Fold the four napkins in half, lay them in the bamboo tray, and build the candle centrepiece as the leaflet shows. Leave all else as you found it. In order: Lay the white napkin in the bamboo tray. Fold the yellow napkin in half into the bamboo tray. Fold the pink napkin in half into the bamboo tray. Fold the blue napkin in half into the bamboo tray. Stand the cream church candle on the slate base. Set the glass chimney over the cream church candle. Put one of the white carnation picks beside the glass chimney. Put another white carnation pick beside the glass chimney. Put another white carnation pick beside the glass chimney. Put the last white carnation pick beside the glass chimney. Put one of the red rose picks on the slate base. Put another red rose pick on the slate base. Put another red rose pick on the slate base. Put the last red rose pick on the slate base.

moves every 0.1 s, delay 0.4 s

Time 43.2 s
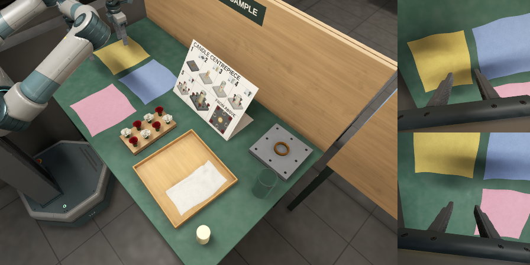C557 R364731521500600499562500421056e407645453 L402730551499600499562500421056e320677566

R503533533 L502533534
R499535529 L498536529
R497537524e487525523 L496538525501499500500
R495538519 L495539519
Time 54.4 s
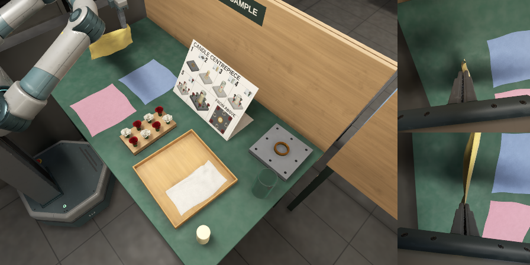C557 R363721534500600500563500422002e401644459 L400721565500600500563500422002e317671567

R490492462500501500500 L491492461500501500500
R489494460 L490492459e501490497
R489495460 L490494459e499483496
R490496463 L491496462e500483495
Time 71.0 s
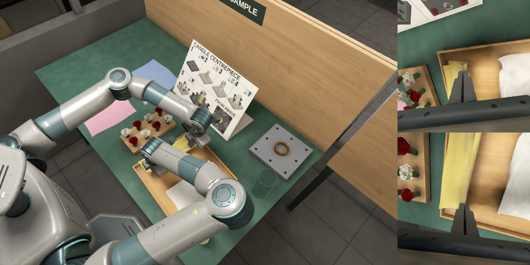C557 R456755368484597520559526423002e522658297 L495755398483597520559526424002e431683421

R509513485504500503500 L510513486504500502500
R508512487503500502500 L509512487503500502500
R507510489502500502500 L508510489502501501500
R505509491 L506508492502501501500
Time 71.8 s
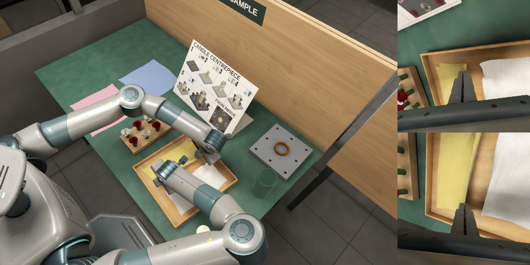C557 R463763359477593529557537426002e529668280 L502763389478593529557536426002e441688406

hold
hold
R499499500500500500514 L499499499500500500514
R499497500500500499528 L499498499499500500528
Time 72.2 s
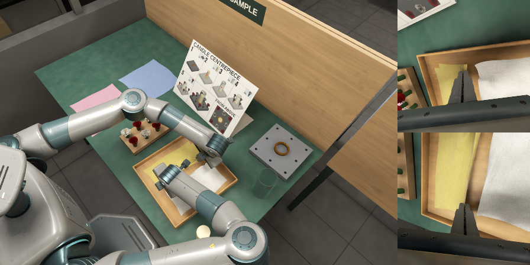C557 R464764358477593530557538427002e530669278 L503764388477593530557538427002e442689404

R499496500 L500496498
R500496500500500500510 L500496498500500500510
R500496499 L500496498
R501496499 L500496498
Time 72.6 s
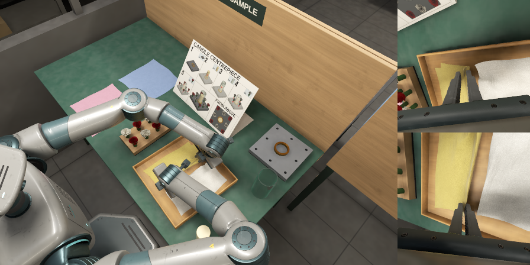C557 R464764358477593529557537427023e530669278 L503764388477593530557538427028e442688404

hold
hold
hold
hold
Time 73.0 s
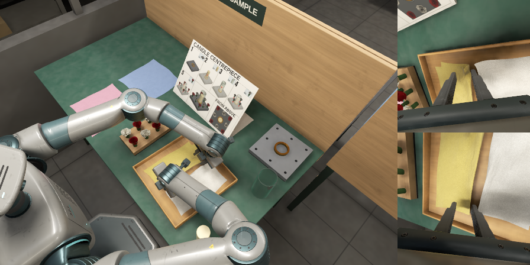C557 R464762357477593529556538427040e530668277 L503762387477593530557538427040e443688403

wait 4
R500494499499500498500 L501493499498500498500
R500486497497500497504e495483504 L503485499497500497504
R500475495495500496500e491471505 L504474499495500495500
R498468494494500495504e488464507 L503467499493500494507
R494462494491500493500e483457515 L499461499491500493500
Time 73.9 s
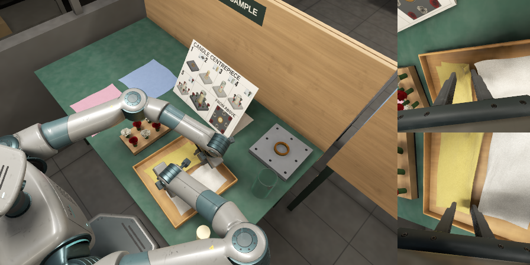C557 R464762357477593529557537427040e530668277 L503762387477593530557538427040e443687403

R488459496489499491504e476452527 L493458501489500491504
R477460501487499490500e468449542 L480459506488499490500
R467462506487499490503 L468461511487499490500
R460469510488499490500 L459469513488498491500
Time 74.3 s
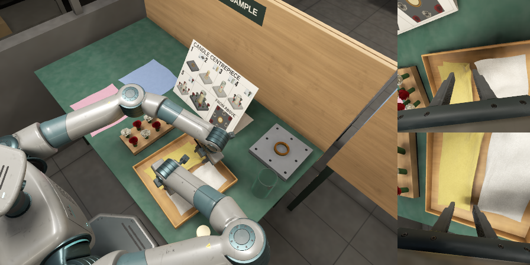C557 R465753356481595524558531425048e526656279 L505753387482595524558530425048e440681408

R459476513490499492500 L456476514489499492504
R464484512492499494500 L460484512492499494500e455496542
R471490510494499496500 L468490509494499496500e464498531
R482495505 L480495505496499498500e478499518
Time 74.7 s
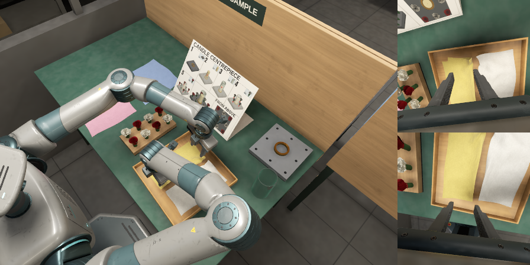C557 R457740356492599510561513422055e514639295 L498739389493599510561513422052e426675425

R491499502498500499500
R497500500
L499501499
hold
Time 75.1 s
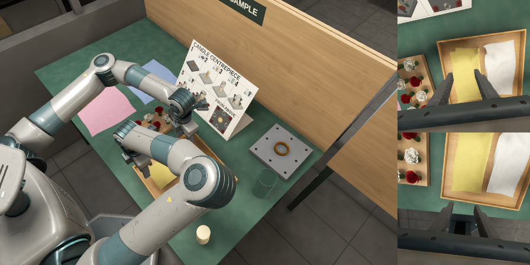C557 R446734360500600501563501422055e505633307 L487734392500600502563501422056e415674435

hold
B500503500
B500509500
B500520500
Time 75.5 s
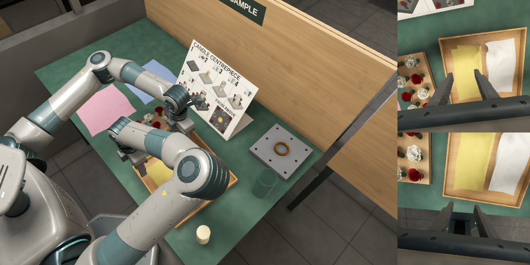C557 R444733361500600500562499422055e502632310 L484733393501600500563499422056e412674438

B499531500
B499541499
B499549499
B499556500
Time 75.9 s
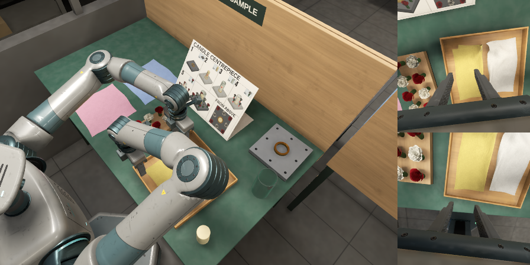C557 R443733362500600500563500422055e501633311 L483734394501600500563500422056e411674439

B499561500
B499566500
B499569500
B499570500
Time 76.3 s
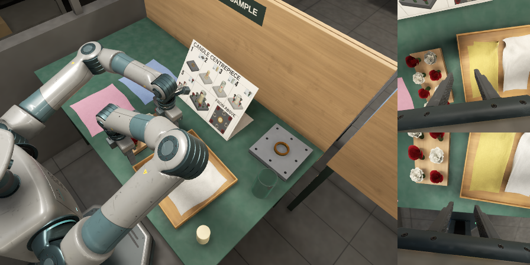C557 R429734378500600500562500422055e487633327 L469734410501600500563499422056e396674455

B499569500
B499567500
B499563500
B499558500
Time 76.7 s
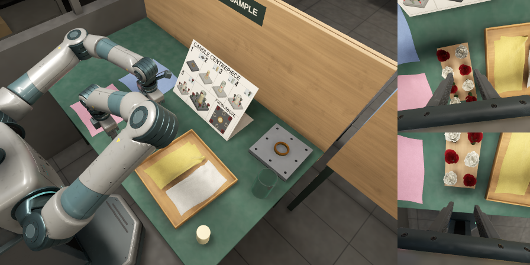C557 R409734400500600500562500422055e467633349 L449734432501600500563499422056e377674476

B499551500
B499542499
R501501498501500500500 B500533500
B500523500
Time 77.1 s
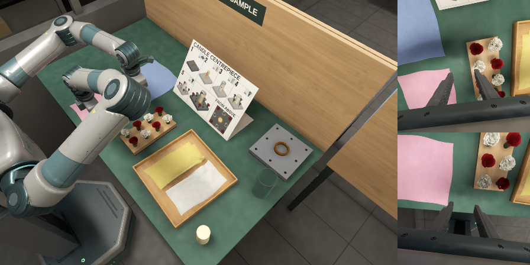C557 R391734420500600499562499422055e450632369 L431734452501600499563499422056e359674497

B500513500
hold
R500500498
hold
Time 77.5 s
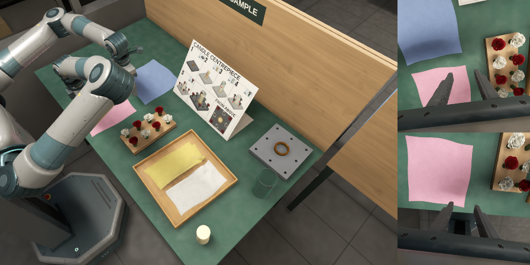C557 R382734431501600500562500422055e440632380 L422734463501600499563499422056e349674508

hold
hold
hold
hold
